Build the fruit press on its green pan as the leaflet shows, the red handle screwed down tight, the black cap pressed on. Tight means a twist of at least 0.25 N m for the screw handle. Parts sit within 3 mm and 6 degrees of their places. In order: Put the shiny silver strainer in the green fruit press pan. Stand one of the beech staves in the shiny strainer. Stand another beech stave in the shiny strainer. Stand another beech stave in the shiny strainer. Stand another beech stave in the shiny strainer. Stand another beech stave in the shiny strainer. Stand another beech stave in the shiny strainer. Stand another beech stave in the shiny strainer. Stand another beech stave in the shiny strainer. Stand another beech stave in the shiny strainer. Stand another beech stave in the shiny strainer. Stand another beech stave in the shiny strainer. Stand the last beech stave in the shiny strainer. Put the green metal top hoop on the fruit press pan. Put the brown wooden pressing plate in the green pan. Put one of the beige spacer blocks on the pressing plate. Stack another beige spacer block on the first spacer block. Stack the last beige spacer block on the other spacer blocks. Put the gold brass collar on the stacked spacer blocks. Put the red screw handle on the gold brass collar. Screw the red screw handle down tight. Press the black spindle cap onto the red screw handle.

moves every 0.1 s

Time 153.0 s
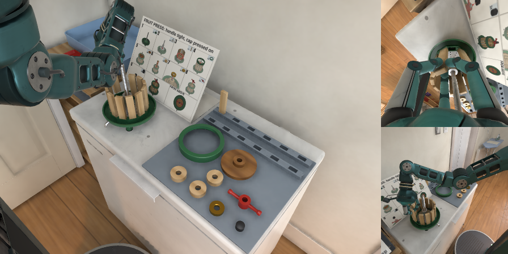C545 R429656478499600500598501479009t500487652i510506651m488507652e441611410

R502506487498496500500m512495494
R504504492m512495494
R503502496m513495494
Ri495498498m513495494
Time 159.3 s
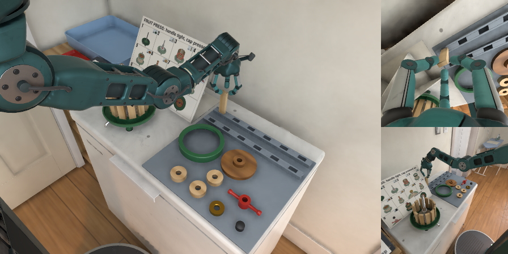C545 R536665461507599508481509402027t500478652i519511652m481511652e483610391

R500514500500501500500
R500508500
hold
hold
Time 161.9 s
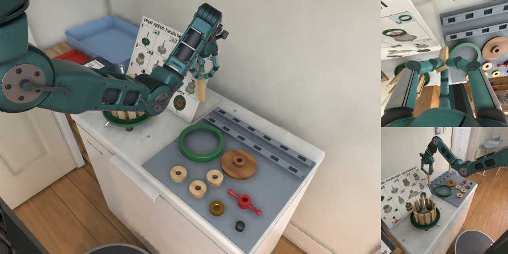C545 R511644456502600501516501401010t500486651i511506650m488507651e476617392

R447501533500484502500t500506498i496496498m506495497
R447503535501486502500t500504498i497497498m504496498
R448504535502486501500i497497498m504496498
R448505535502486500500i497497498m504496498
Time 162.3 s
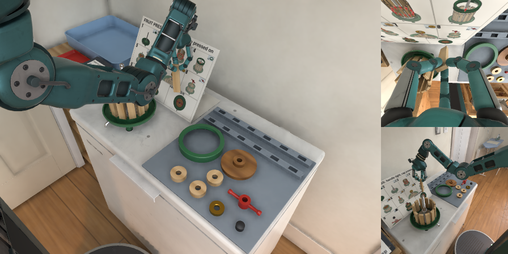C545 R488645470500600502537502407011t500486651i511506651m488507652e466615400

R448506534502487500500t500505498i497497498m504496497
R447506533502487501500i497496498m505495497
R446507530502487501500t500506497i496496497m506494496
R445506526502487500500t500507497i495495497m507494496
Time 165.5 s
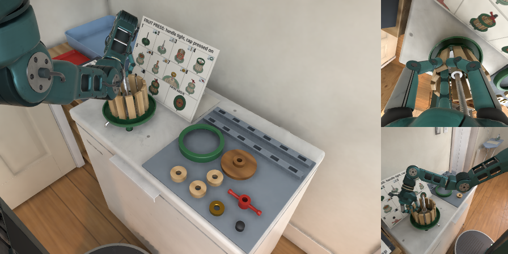C545 R436663481498600499576501434011t500486651i511506651m487507652e442618405

Ri498496498m504494497
Rt500506498i497496498m505493497
Rt500507497i496495497m506492496
Ri495495497m507492496
Rt500504498i498497498m503496498
R500501500t500499500i500500501m500500501
R500500500i501501500m499501500
Rt500498500i502501500m499501500
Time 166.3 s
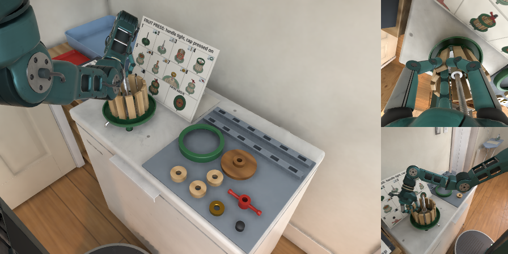C545 R436663481498600500576501435012t500485651i511506651m486508652e442618405

R500495500
R500486500
R501481501
R503483502
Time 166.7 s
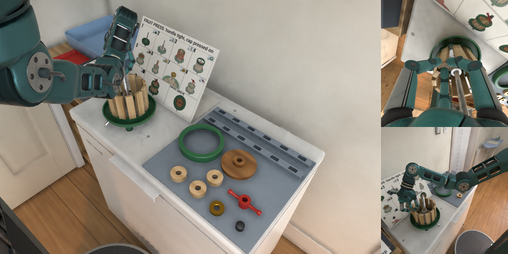C545 R436659481498600500576501435015t500484651i513507650m486508652e442617406

R509485505t500499500i501501501m499501500
R517487507500501500500i502501501
R526490506501501499500t500498501i503502501
R532494501i503501501m499501500
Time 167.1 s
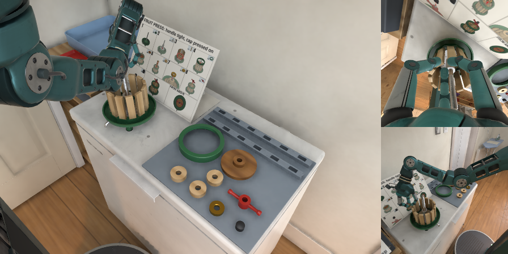C545 R442653483499600500575501434017t500483651i514508651m485509652e446613409

R538498492502499499500i502501501
R543503480
R547507471502500499500
R548509465502500499500
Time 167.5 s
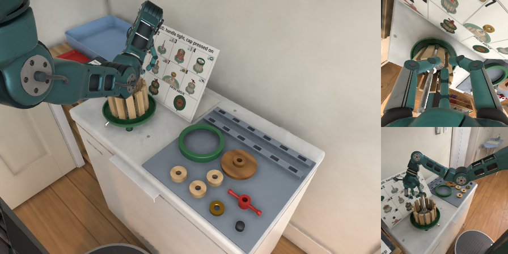C545 R460654477500600503575502434020t500482652i516509652m484509652e454617403

R547510461502499499500
R545511458
R543511457501499499500
R542511457501499499500
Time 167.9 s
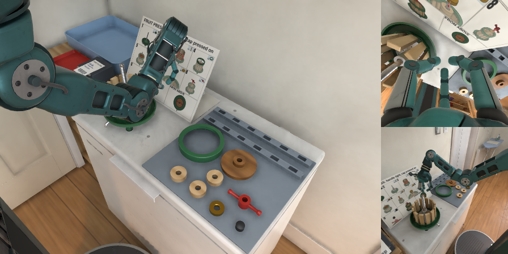C545 R480659460501600506576503435020t500482652i516509652m484509652e463626391

R539510460501499499500
R534509464501500499500
R526507471501500499500
R519505479
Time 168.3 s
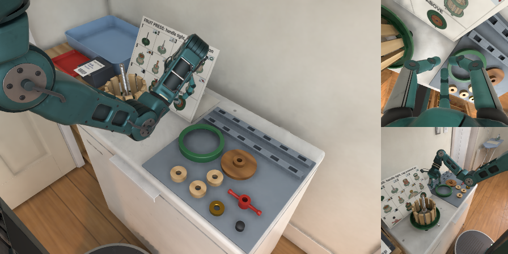C545 R495662444502600509577504436020t500482652i516509652m484509652e468630381

R512503487500500499500
R506502494
hold
hold
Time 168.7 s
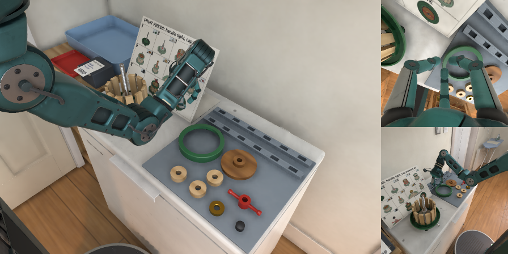C545 R498663441503600509577504436020t500482652i516509652m484509652e469631379

hold
R499497500
R500491500e500492500
R500484500e500483500
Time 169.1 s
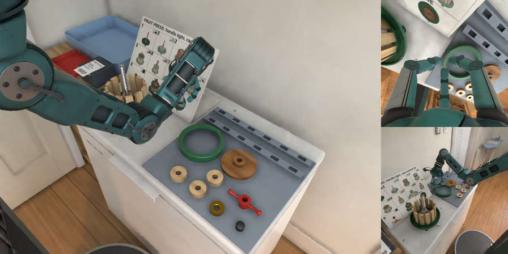C545 R498661441503600509577503436020t500482652i516509652m484509652e469630379

R500477500e500477500
R499473500e501476501
R500474500e501477501
R500477500e501478500
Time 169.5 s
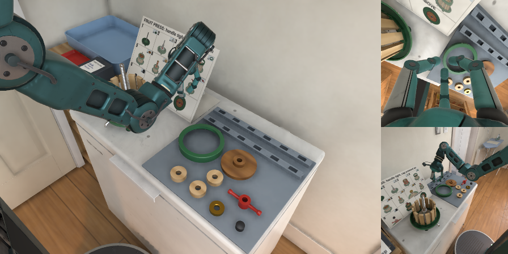C545 R498650441503600509577503436020t500482652i516509652m484509652e469620379

R500479500e500479500
R500481500e500479500
R500487500e499482498
hold
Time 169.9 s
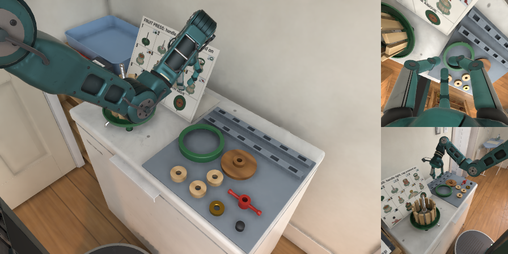C545 R498643441503600509577503436020t500482652i516509652m484509652e469611379

hold
hold
hold
hold
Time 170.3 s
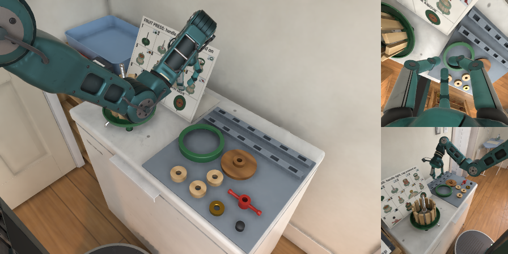C545 R498643441503600509577503436020t500482652i516509652m484509652e469611379

R504507496t500495500i504502500m496502500
R509516490499501501500t500490500i509505500m491505500
R513525485498503501500t500485500i513507500m487508500
R516531482498504501500t500483500i515509500m485509500
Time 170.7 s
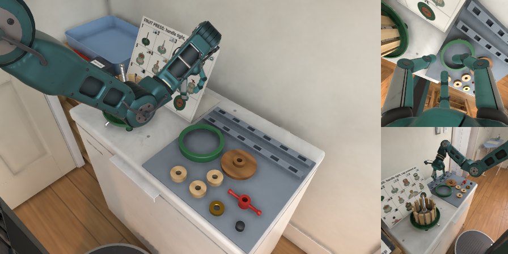C545 R502651437502600507575503434043t500469652i526515652m474515652e470612376

R519538479497504501500t500483500i516509500m484509500
R520542477497504502500t500483500i516509500m484509500
R519543476497504501500t500483500i516509500m484509500
R517542477497504501500t500482500i516509500m484509500
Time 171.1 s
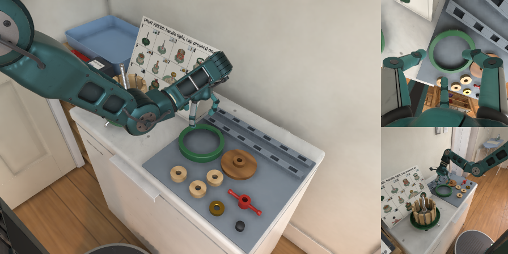C545 R510669427500600502571502429087t500447653i545526652m455526652e472614371

R513539480498503500500t500482500i516509500m484509500
R509533485499502500500t500482500i516509500m484509500
R505525491t500483500i516509500m484509500
R502517495500501499500t500482500i516509500m484509500
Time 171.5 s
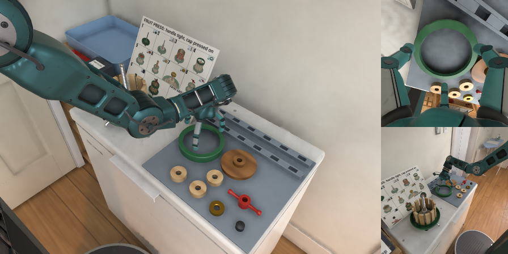C545 R513682421499600501569501428134t500424653i565537653m435538653e474613369

R500510498t500490500
R499505499
R500501500t500499500
hold
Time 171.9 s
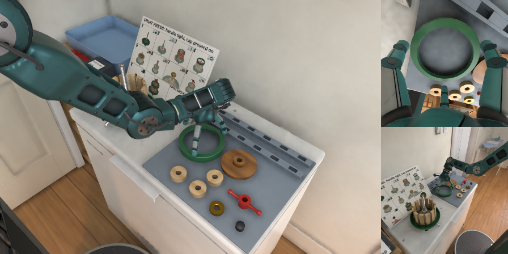C545 R513684421500600501569501427148t500416653i573542653m427542653e474614369

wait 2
R500500500
Rt500496498i503502498m497502498
Rt500488492i511506493m489506493
Rt500481487i517510488m483510488
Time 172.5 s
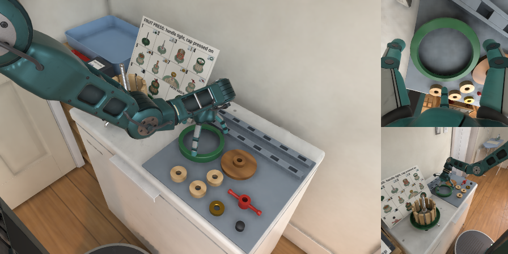C545 R513684421500600501569501427148t500407648i579546649m421546649e474614369

Rt500481486i518510487m482510487
Rt500487489
Rt500494495
Rt500499498
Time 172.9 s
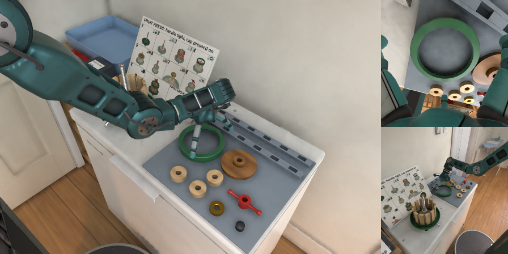C545 R513684421500600501569501427148t500391635i594554638m406554638e474614369

Ri501501499
R500501500t500506505i498499501m502499501
R500509500t500506505i496497502m504497502
R500518500
R501521500t500504503i496498502m504497502
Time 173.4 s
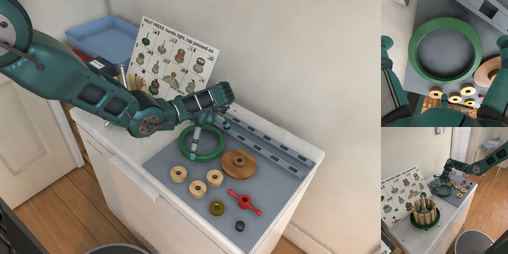C545 R513688421500600501569501427148t500397640i590552640m410552640e475613369

R501518500t500501501
R501510500t500507504i489494507m511494507
R500503500t500499500i499500501m501500501
Rt500506503i492495505m508495505
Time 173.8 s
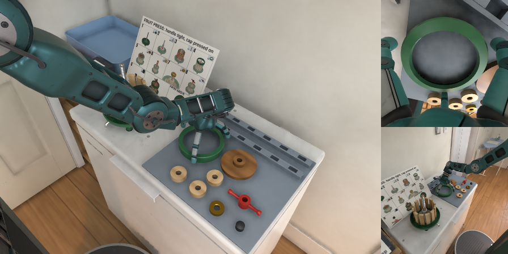C545 R514693421500600501569501427148t500402643i584548644m417548644e476611371

R499500499t500499500i500500501m499501500
Rt500505504i495497504m504497504
Rt500509507i492496506m507496506
Rt500511508i490494507m509495507
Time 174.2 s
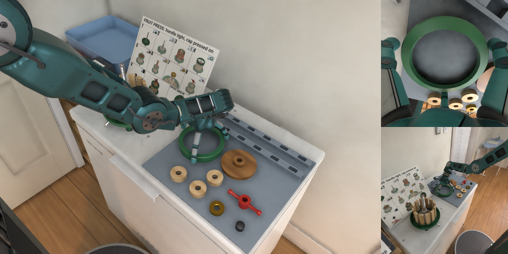C545 R514693421500600501569501427148t500406647i580546647m420546647e476611371

Rt500511505i501501499m510494505
Rt500502500i494496503m506496503
Rt500512503i478488507m520488506
Rt500523506i463478509m534481508
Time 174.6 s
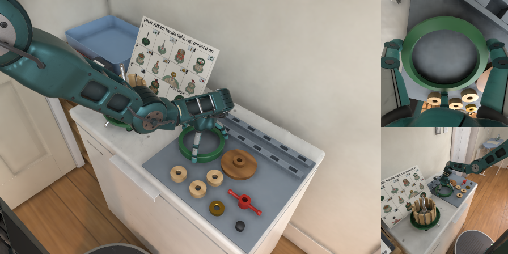C545 R514692421500600501569500427148t500411649i578545649m424544650e476611371

Rt500527506i460477508m539478507
Rt500527506
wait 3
R500491500
R499480501
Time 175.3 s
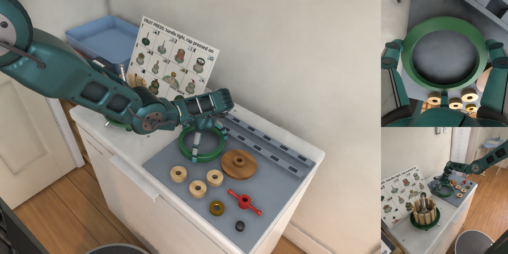C545 R513692420500600500569500427148t500411649i577545649m424544650e475612370

R500473504
R496471507
R489466513
R481460519499500501500
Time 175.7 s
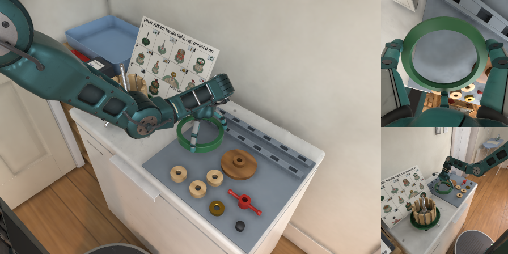C545 R511679424500600501569501427148t500411649i577545649m424544650e472614369

R472456524
R467453527500499500500
R463453527
R461454527
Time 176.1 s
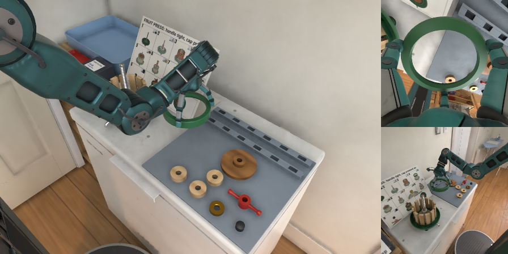C545 R498660434500600500569500428148t500411649i577545649m424544650e466615374

R460455526
R459455526
R458457526
R456459526
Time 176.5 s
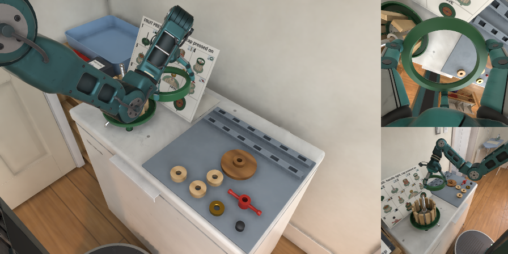C545 R480642445500600500569500428148t500411649i577545649m424544650e461613382

R453462525
R450467525
R448475524500501501500
R448483523
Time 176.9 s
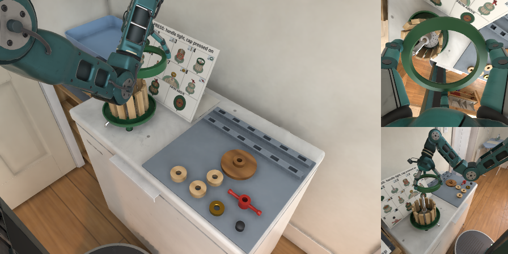C545 R459628456500600500569500427148t500411649i577545649m424544650e453608392

R454494519501500500500
R463504515i461477508m537479507
R476512509500500500500
R488517504
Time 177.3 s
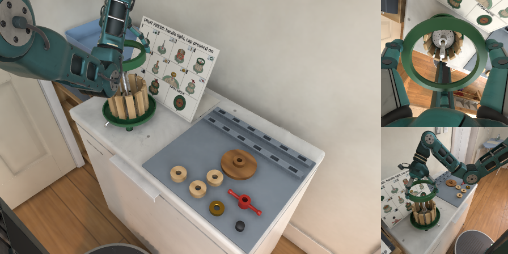C545 R443629462500600500569500427148t500411649i577544649m424544650e445608395

R497524500
R500530499
R501537499
R500540500
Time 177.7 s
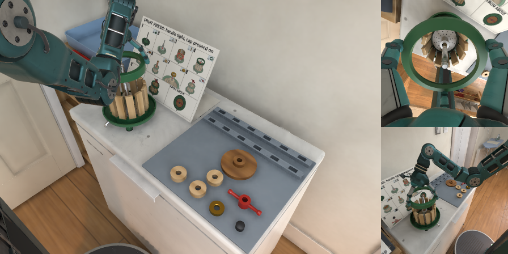C545 R442642462500600500569500427148t500411649i577544649m424544650e443612391

R500534499
R500522499
R500512499
R500506500
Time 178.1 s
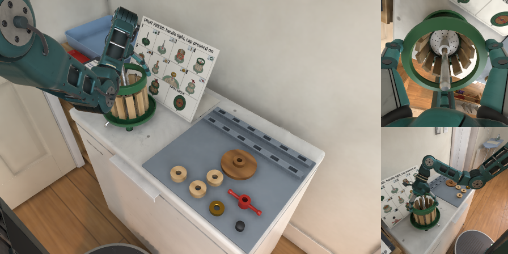C545 R442653462500600500569500427148t500411649i577544649m424544650e443614387

hold
hold
hold
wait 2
R500498498
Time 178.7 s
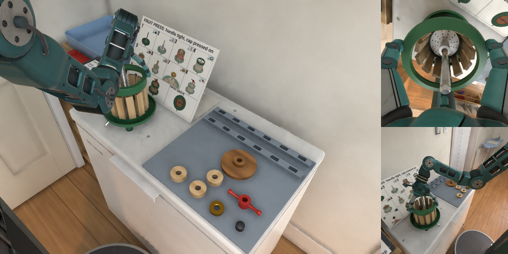C545 R442654462500600500569500427148t500411649i577544649m424544650e443614387

hold
R500499499
hold
hold
R500503500
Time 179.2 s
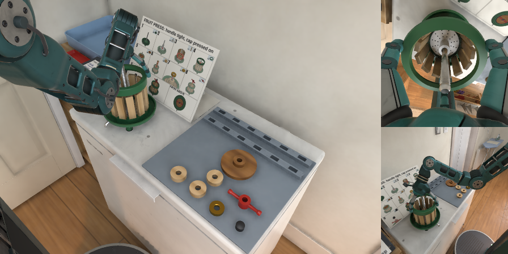C545 R442654462500600500569500427148t500411649i577544649m424544650e443614387

R501507500
R501510500t500527506m537480507
R501510500
R500510499
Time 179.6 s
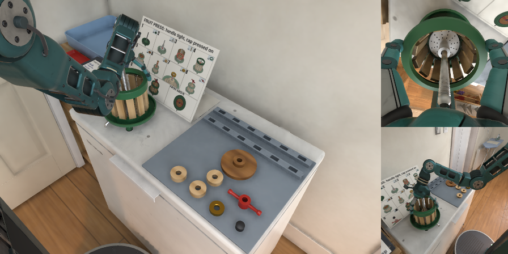C545 R442658462500600500569500427148t500412649i577544649m424544650e443615386

R500509499
R500506500
R500502500
hold
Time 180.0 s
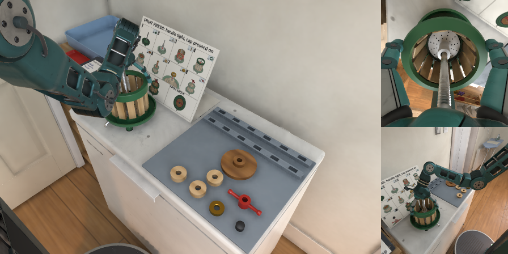C545 R442661462500600500569500427148t500412649i577544649m424544650e442615385

R500501500m537480507
Rm537480507
Rm537480507
R500501500t500520506i471483508m528485507
Rt500507502i490494504m509495503
R500500500t500499500i501500500m499500500
Rt500499500i501501499m499500499
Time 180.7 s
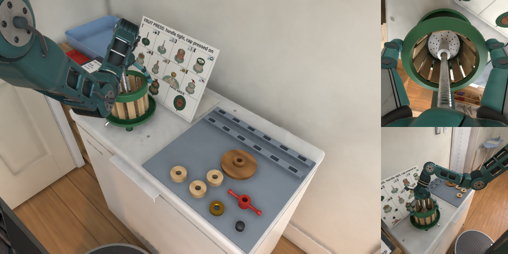C545 R442661462500600500569500427148t500410649i579546648m422545649e442615385

R500497500t500499500i501501499m499501499
R500488500t500499500i501501499m499501499
R500478500t500506503i496498502m504498502
R502477499t500518506i482489507m518490507
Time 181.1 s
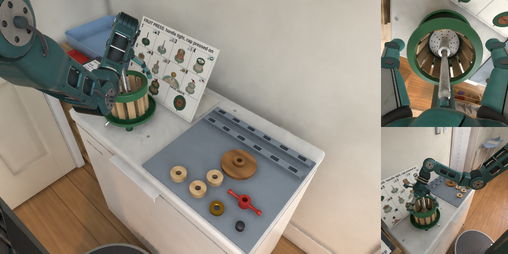C545 R442655462500600500569500427148t500412650i578545648m423544649e443615386

R505480498500501500500t500528507i467481509m532481508
R514485495500503500500t500499500i503501500m497502500
R524489490499504501500t500494498i509505499m491505498
R536496484499506501500t500495497i508505497m492505497
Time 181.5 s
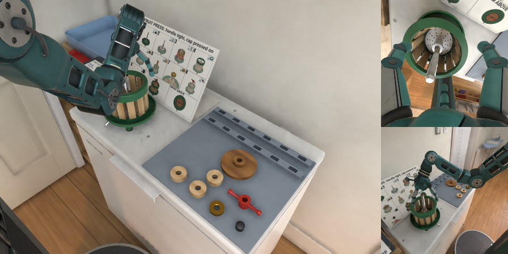C545 R450649459499600500565501424145t500420653i571541653m430540653e445614386

R546502479499508501500t500506499i493496499m507496499
R552508474499509501500t500511500i491495500m509495500
R555511472499510501500t500513500i491495500m509495500
R556513470499510501500t500508500i490494500m509495500
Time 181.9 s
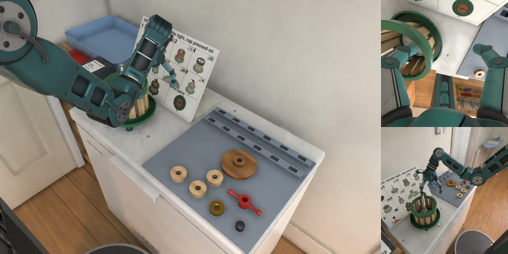C545 R472652449497600499554501416119t500434653i560535653m441534653e453617380

R555514470499510500500t500504500i491495500m509495500
R554516469499510500500t500503500i491495500m509495500
R553516468499511500500t500505500i490494500m509495500
R554516467499511499500t500507500i490494500m509495500
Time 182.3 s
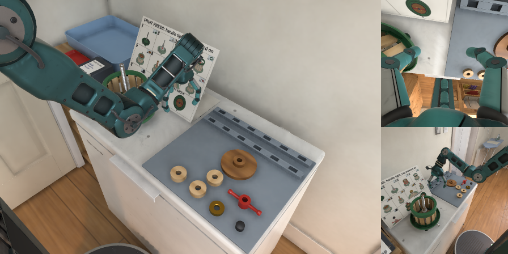C545 R495659436496600499540501408098t500439653i548528653m452528653e461618373

R553515466500511499500t500508500i490494500m510494500
R552515465500511499500t500508500i490494500m510494500
R551515464500511499500t500508500i490494500m510494500
R550516463500511499500t500508500i491495500m509495500
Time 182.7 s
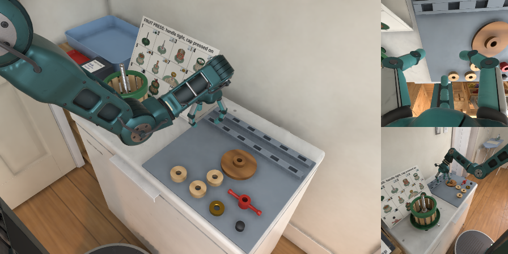C545 R517666421496600500525500403073t500449653i536521653m464521653e470617366

R549516463500511499500t500511500i495497500m505497500
R548517462500511498500t500512500i497498500m504498500
R545518462500511498500t500505499i492495498m508495498
R539519465500509498500t500514496i480488492m521488492
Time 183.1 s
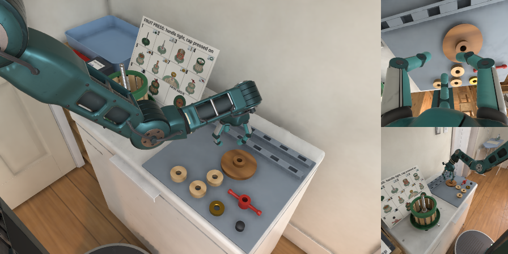C545 R537673405498600500509501400053t500461652i528516652m472516652e479613361

R531520470500508498500t500503500i501500500m499500500
R518519480500505498500
R508516489500503498500
R503511496
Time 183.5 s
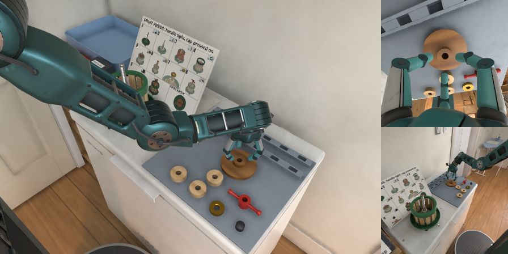C545 R545681397500600501503501400054t500464652i531518652m470518652e484611357

R501506498
hold
R500501500
hold
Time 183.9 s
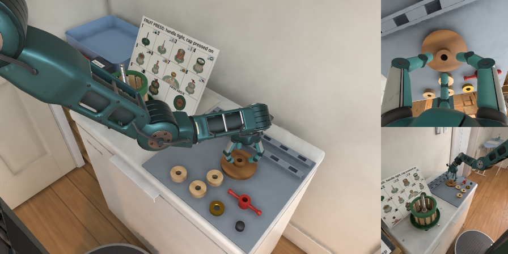C545 R545682397500600501503501400056t500464652i531518652m469518653e484611357

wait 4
R500500501
hold
hold
hold
R500509500
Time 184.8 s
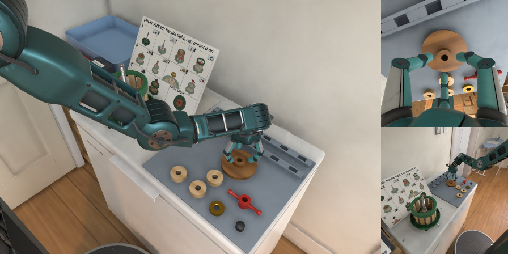C545 R545682397500600501503501400056t500464652i531518652m469518653e484611357

R500517500
R500519500
R501516500
R501510500
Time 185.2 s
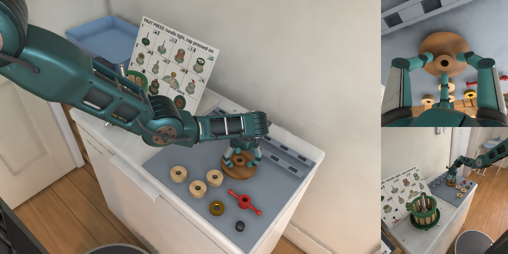C545 R545689397500600501503501400056t500464652i531518652m469518653e487608358

R500503500500501500500
hold
Rt500503500i498499500m503498500
R500500500t500508500i493496500m507496500
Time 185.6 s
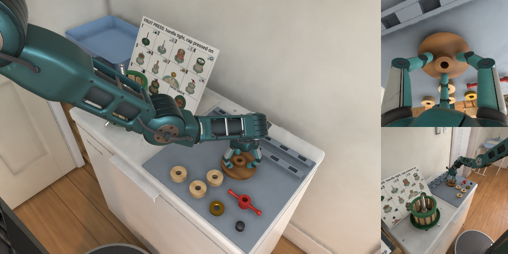C545 R545690397500600501502501400055t500464652i531518652m469518653e488608359

Rt500512500i490494500m511494500
Rt500512500i490494500m511494500
Rt500503500i498499500m502499500
Rt500503498i495497497m505497497
